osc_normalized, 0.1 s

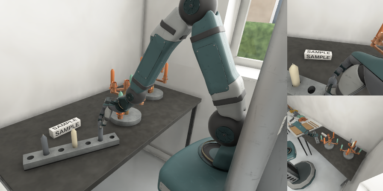R 519 171 877, 12 45 -88, 96 -27 0, 7, tips 15 31 124, 16 62 125, 6 44 66. Base. Camera -144 509 1342, 69 -60 -40, -63 -77 7

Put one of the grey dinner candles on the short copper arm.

[0.023, -0.044, 0.133, 0.000, 0.001, -0.028, 1.00, 0.000, 0.000, 0.000, 0.000, 0.000, 0.000, 0.000, 0.001, -0.015, 0.000, 0.000, 0.000]
